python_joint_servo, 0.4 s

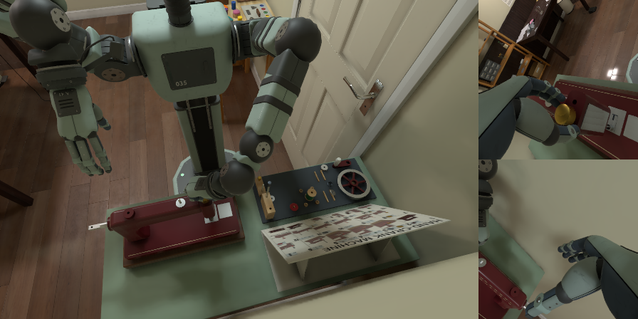R joints 161 38 65 111 78 -24 -21, 437 -186 478, 0 0 -100, 100 0 0, 81, tips 13 -10 103, 18 89 104, 3 90 105, -11 90 102. L joints 124 4 37 81 -7 -55 -92, 471 -34 243, 0 1 -100, 48 87 1, 39, tips 12 -13 104, 20 -64 105, 6 -65 105, -9 -34 55. Torso joints 782. Base. Camera 750 -7 849, -52 13 -85, 24 97 0
right.servo_j([2.816, 0.665, 1.130, 1.936, 1.357, -0.412, -0.360])
right.gripper.move(0.081)
right.move_thumb(0.013, -0.010, 0.103)
right.move_index(0.018, 0.089, 0.104)
right.move_middle(0.003, 0.090, 0.105)
right.move_ring(-0.011, 0.090, 0.102)
left.servo_j([2.158, 0.073, 0.644, 1.414, -0.121, -0.962, -1.610])
left.gripper.move(0.039)
left.move_thumb(0.012, -0.013, 0.104)
left.move_index(0.020, -0.064, 0.105)
left.move_middle(0.006, -0.065, 0.105)
left.move_ring(-0.009, -0.034, 0.055)
torso.move(0.782)
base.move(0.000, 0.000, 0.000)

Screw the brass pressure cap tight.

right.servo_j([2.816, 0.666, 1.129, 1.935, 1.357, -0.412, -0.361])
left.servo_j([2.284, 0.208, 0.728, 1.800, 0.118, -0.308, -1.083])
left.move_thumb(0.012, -0.014, 0.104)
left.move_middle(0.006, -0.066, 0.104)
